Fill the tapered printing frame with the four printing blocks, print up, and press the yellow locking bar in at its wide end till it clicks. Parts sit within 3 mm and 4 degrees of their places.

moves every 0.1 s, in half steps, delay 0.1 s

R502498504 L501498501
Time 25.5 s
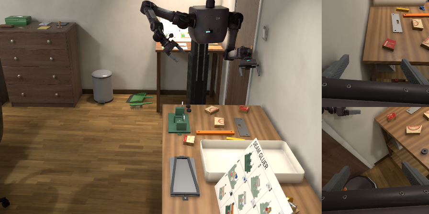C526 R537667805574564480456525414110e474596895 L657692780502554416400509503110e646693911

B500499500
R501498501 B501496501
B501492502
B502488503
B503484504
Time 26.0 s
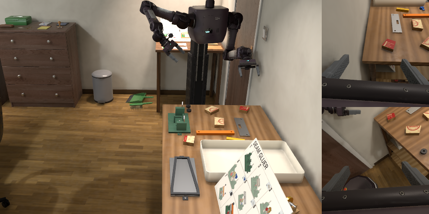C526 R535667804575564481456525414110e471596892 L655692779503554416400509502110e643693910

B504481504
L500500503 B504477505
B505473506
B505470507
B506467508
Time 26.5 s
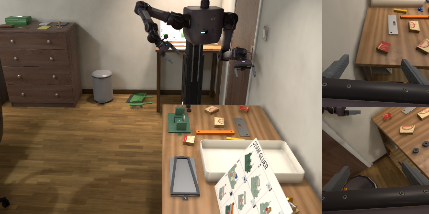C526 R525667796575564483458525413110e460596884 L646692774505554416400509500110e631693905

B507464509
B507460509
B507457510
B508455511
B509453511
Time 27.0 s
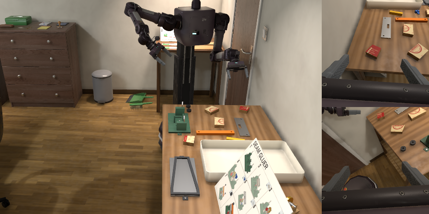C526 R510667783576564485461525411110e441596868 L631692766508554416400509496110e611693896

B510450512
B510447513
B510445513
B510444513
B511443513
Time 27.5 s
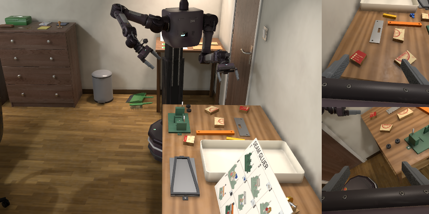C526 R490667765576564489466526410110e417596847 L612692754512554416401509491110e586693883

B511441514
B511440514
B511439515
B512438515
B512438514
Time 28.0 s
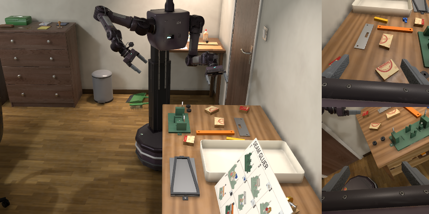C526 R471667746577564493470525408110e396596827 L593692741516554417401509486110e563693871

B512438514
B511438515
B511438515
B511439514
B512440514
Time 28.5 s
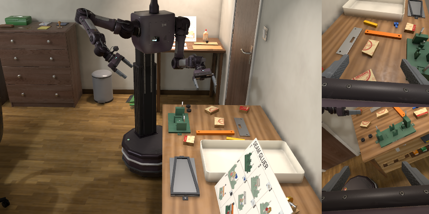C526 R447667721577564498476525406110e366596794 L570692724521554418402509480110e530693849

B511441514
B511442514
B511443513
B510445513
B509447513
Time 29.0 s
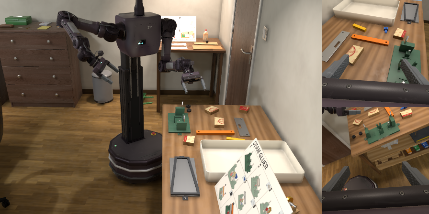C526 R431667700577564501481526405110e348596772 L553692709525554419403509476110e509693834

L502498504 B509449512
B509452511
B509454511
B508457510
B507460509
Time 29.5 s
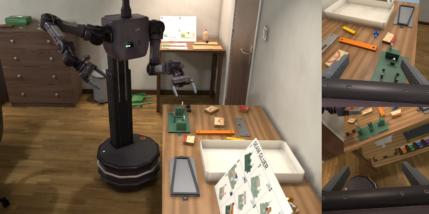C526 R415667679577564505485526404110e327596744 L537692693529554421405509471110e485693814

B507463509
B506466509
B505469507
B505472506
B505476506
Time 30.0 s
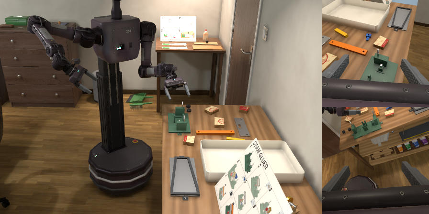C526 R406667665577564507488526404110e316596727 L527692683531554422406509468110e471693803

B504480505
R502498504 B503484504
B502488503
B501491502
B501495501
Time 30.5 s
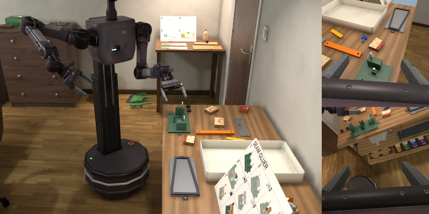C526 R402667659577564509490526404110e311596720 L523692679533554422406509467110e465693797

B501498500
B505498501
B511495502
B518491503
B524488504
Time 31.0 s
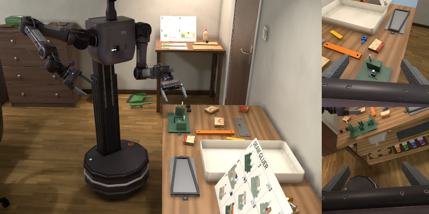C526 R403667655576564509490525404110e312596714 L524692675533553422406509466110e466693792

B530485506
B535482507
B539480508
B544478508
B548476509
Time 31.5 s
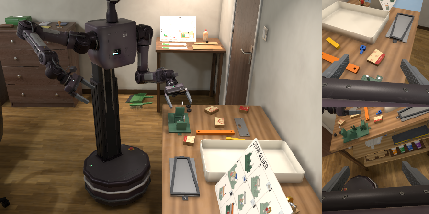C526 R410667634576564511492525404110e317596695 L531692658535554423407509464110e469693777

B551474509
B554473510
B556472511
B557472511
B558472511
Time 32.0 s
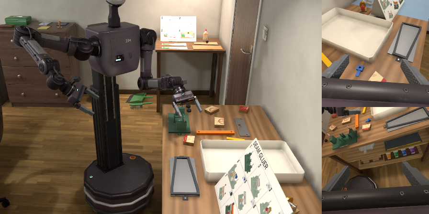C526 R424667598576564514497526403110e329596652 L543692627538554425409509460110e477693740

B558472510
B556472510
B554473510
B551474510
B548476509
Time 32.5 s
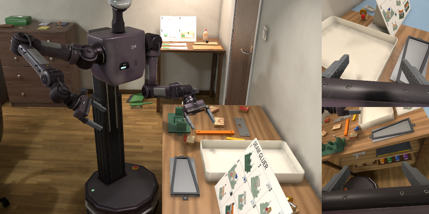C526 R438667565575564517500526403110e341596615 L556692598541554426410509457110e486693710

B545478509
B541480508
B536482507
B530485505
B524487504
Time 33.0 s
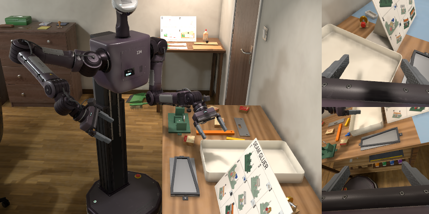C526 R450667542574564519503526403110e351596590 L567692578543554428412509454110e493693688

B518490503
B512494503
B506498501
hold
hold
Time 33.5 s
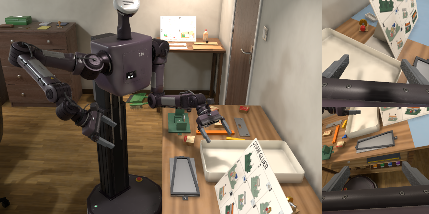C526 R452667536574564520504526403110e353596583 L569692573544554428412509453110e495693682

hold
hold
hold
hold
hold
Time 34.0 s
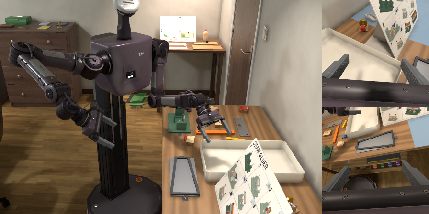C526 R452667536574564520504526403110e353596583 L569692573544554428412509453110e495693682

hold
hold
hold
R500492503 L500494503
R500480503e501484496 L500480503e503482497
R500464503e501466496 L500462503e503464497
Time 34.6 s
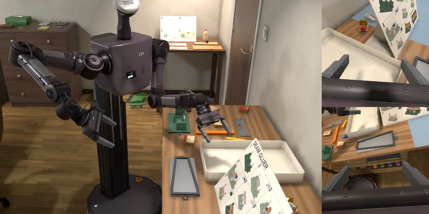C526 R452666536574564520504526403110e353594583 L569691574544554428412509453110e495692682

R500452503e500458497 L500450503e503456497
R499448504e500458500 L500448503e504458496
R499452504e501460499 L500454503e504460496
R500460503e501464496 L500462503e501460499
R500462503e503462494 L500462503e501460499
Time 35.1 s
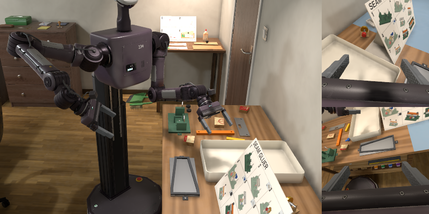C526 R452653536574564520504526403110e353583583 L569678574544554428412509453110e495680682

R500460503e501462496 L500462503e501460499
R500470503e501464493 L500470503e499460501
R502486504e503478491 L499486504e500474503
hold
R500498503
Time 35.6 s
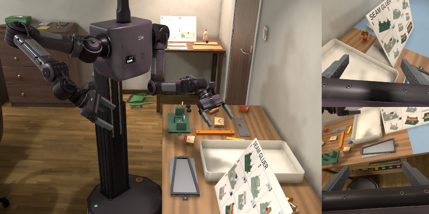C526 R452647536574564520504526403110e354575583 L569672574544554428412509453110e495673682

hold
hold
L508502521512506493473e498500496
L517508540525514485500e494498495
L522512556533520479500e504500504
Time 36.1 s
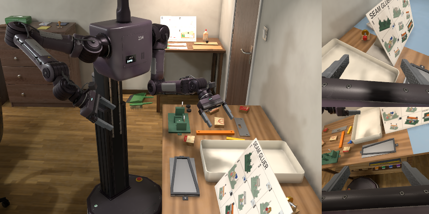C526 R452646536574564520504526403110e354575583 L570672576544557430411515457110e494673682

L526514563539524476500e526504519
L528516567542528476500e536504523
L529516568542528479500
L528516570542530479500
L526514568543532480500
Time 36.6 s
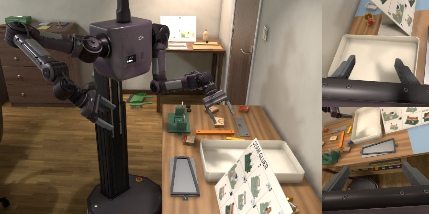C526 R453646536574564520504525403110e354575583 L578677593542571444411545492083e500673687

L526516568543532483500
L529516568542534484500
L529516568541536486500
L528514570539536487500
L526514571538538486500
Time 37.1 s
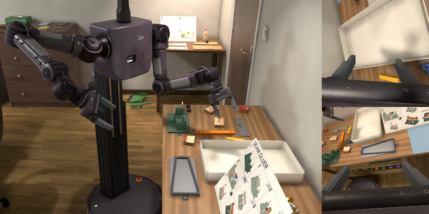C526 R452646536574564520504526403110e354575583 L586681612539584462425553541083e502673685

L529514571535540483500
L531514573532542483500
L532514574532542483500
L533514572529542483500
L532514574529544483500
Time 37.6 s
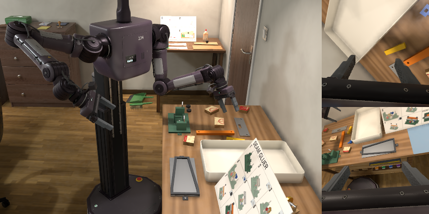C526 R452646536574564520504525403110e354575583 L594686631540588474458543580083e503673685

L531512573531544485500
L533514572532544486500e526498510
L533514572532544486500e530498517
L532514574532544486500e529498527
L532512574531544488500e531498537
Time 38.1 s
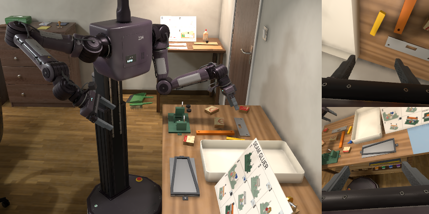C526 R452646536574564520504526403110e354575583 L603690651544588482503518598083e509673689

L532512574532544489500e531494549
L532514574534544490500e532492563
L531514573534544490500e526490571
L531512573532544492500e527486580
L531514573532542492500e528474592
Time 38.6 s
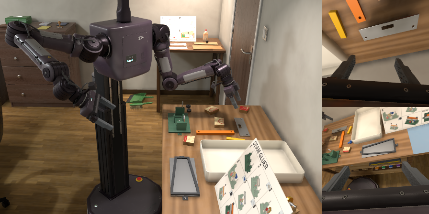C526 R453646536574564520504525403110e354575583 L612694670547588491545486588083e516670707

L531514573535542495500
L529514571537542499500
L528512570535542503500
L526512568537540510500
L525512567539538514500
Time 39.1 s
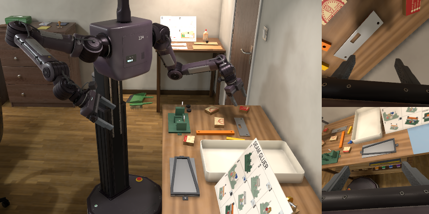C526 R453646536574564520504525403110e354575583 L621698690546589501575460553083e527660726

L523512566537536516500
L522512564536536517500
L521512566536538520500
L522510567535538522500
L522510567535538522500
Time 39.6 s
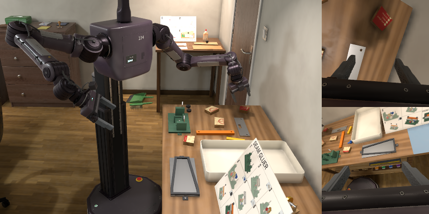C526 R453646536574564520504525403110e354575583 L628702708534592519593464507083e540647732

L522510564533538523500
L523512563531536526500
L522522562529536527500
L519534559528534526500
L511546541519522518500
